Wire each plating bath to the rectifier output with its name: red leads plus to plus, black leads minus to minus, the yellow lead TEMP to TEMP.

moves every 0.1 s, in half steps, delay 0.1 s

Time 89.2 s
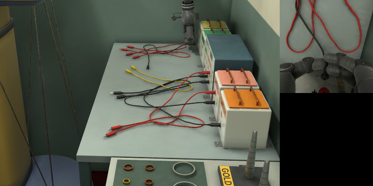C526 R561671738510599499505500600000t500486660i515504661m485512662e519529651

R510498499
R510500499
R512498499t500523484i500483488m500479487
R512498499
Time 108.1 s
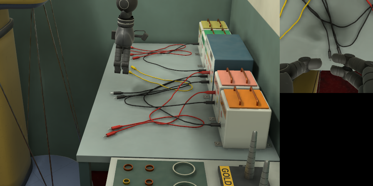C526 R480657606493600500506500400019t500479658i515520660m485520660e473520513

R462540440500454500500e423552441
R481542449500478500500
R495526472
R499506494
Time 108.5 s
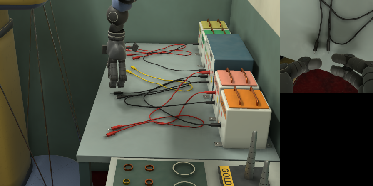C526 R475666595493600499529501404019t500479658i515520660m485520660e461528505

hold
hold
R514518507504498501500
R529540509511494503500
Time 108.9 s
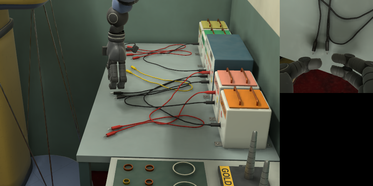C526 R477667596493600500529502404019t500479658i515520660m485520660e461528505

R527550508514492505500
R516548504513494503500
R505538505509496502500
R499526502
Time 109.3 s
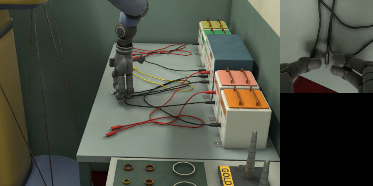C526 R481678597489599508533511406019t500479658i515520660m485520660e460534505

R499510504
R497504505t500503500i500498502m500496500
Rt500504500i500498502m500495500
Ri500502502
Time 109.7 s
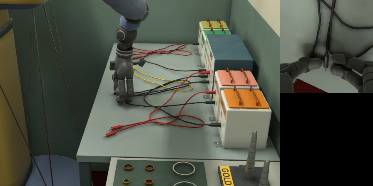C526 R481679597490599508533511406015t500481658i515518658m485518660e460535505

Rt500503500m500495500
Rt500503500m500495500
Rm500495500
Rt500503500m500495500
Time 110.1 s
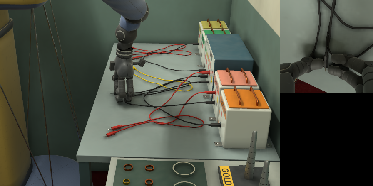C526 R481679597490599508533511406009t500484658i515519657m485512660e460535505

Rt500502499i500500502m500498499
Rm500498499
Rt500503498i500499501m500497498
hold
